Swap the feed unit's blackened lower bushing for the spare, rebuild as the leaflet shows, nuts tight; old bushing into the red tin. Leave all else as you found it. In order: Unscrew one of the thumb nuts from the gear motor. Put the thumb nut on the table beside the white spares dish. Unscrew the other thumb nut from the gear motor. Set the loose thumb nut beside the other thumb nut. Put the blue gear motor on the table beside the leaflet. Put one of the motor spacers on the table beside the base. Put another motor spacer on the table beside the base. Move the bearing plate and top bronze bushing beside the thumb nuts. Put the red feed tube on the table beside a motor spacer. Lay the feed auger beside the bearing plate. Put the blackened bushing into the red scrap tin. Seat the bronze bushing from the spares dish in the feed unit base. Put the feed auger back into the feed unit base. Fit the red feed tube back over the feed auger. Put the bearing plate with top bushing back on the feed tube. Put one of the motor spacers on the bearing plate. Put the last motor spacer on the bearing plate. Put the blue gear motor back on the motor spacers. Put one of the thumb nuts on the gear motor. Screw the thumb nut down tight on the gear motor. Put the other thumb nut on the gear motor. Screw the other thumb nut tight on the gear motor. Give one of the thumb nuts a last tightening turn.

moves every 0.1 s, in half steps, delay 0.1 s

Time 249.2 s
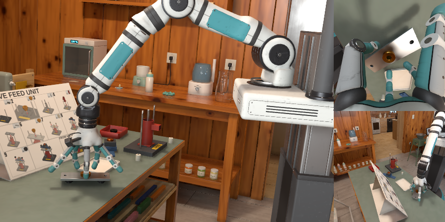C512 R441630587500600500482500598078t500453647i610464632m528538647r473537647l389464631e506489593

hold
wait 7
R503498504
hold
hold
hold
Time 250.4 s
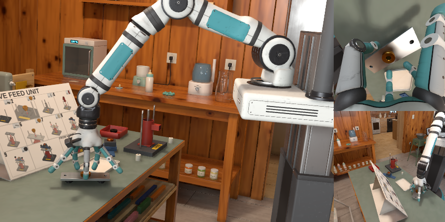C512 R441631587500600500482500598078t500453647i610464632m528538647r473537647l389464631e506489593

R501504503
R501512503
R503514504
R503512504
R501508503
R502506501
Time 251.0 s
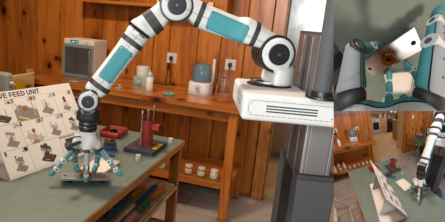C512 R441634588500600500482500598078t500453647i610464632m528538647r473537647l389464631e505492593

R502504501
hold
hold
Rt500502500i503499497m499499500r502498500l498499498
Rt500506500m497496500r504495500
Rt500509500m495493500r506493500
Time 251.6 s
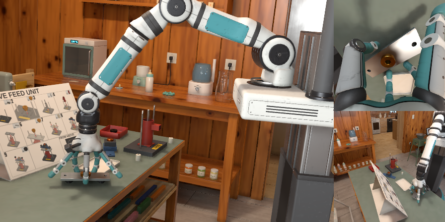C512 R441635587500600500482500598074t500455647i610464632m527537647r474536647l389464631e505492593

Rt500511500m494491500r506491500
Rt500511500m493490500r507491500
Rt500499500m494491500r503495500
Rt500511495i501500499m496494497r505492496l499500499
Rt500522490i498500501m492488493r509485492l502501502
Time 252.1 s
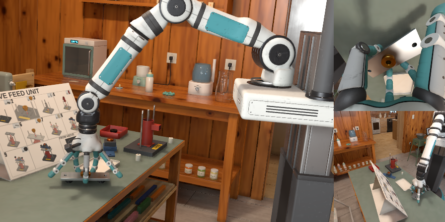C512 R441635588500600500482500598058t500460648i610464632m521529648r479530648l389464631e505492593

Rt500531485i495501504m489483490r513480489l505502505
R502496501t500529486i494502504r512480490l507502506
Ri496502503m491481492r511479490l507502506
Rt500528487i498501502r510478490l506502504
Rm492480491r509477490l504501503
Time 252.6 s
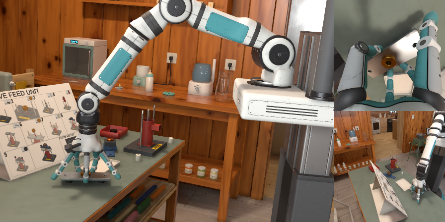C512 R441635587500600500482500598055t500464646i599468640m519529646r482530646l396466637e505492593

Ri501500499l504501502
Rl505502503
Ri499500501r508477489l503501502
R502494501i496501502m493480491l505502503
hold
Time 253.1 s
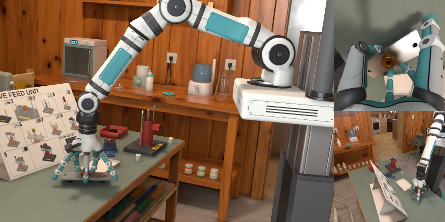C512 R441635587500600500482500598054t500463646i598468641m519529645r482529646l404469642e505492593

hold
Ri497501502m494480492r507477490l502501501
Ri496501502r507476490l502501501
R501492503
R501482503
R503468504500496500500i498501501m495479492r506476490l502500501
R505452504500492500500
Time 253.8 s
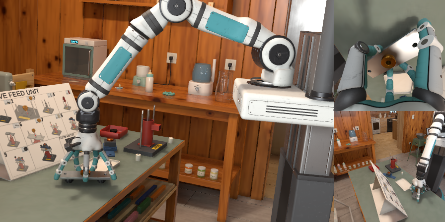C512 R441633588500600500482500598054t500463646i592470644m519529645r481529646l408470644e506490593

R507434514498488499500
R513420528498482499500
R521414545500478500500
R530416563500476500500
R535422576500476500500i499500500m496479492r505476490
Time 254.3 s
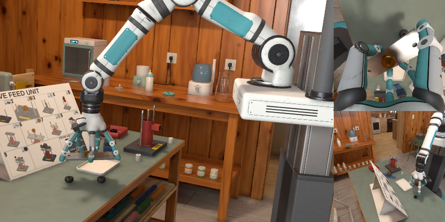C512 R445614595500600500467500594054t500463646i591471645m519529645r481528646l409470645e514473598

R537432584501474498500
R540442588501474498500
R541448590500476500500
R543452596500476500500
R544458598501474498500i499500500m497479492r504476490
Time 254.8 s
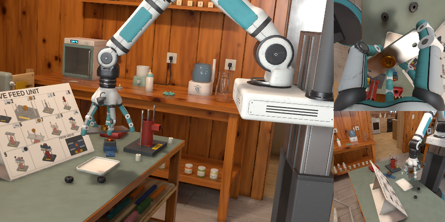C512 R455598618499600500445500584055t500463646i590471645m519528645r481528646l409470645e526460610

R544464598501474498500
R544466598500476500500
R546470599500476500500
R546474599501476498500m498479492r503476490
R548478600501474498500
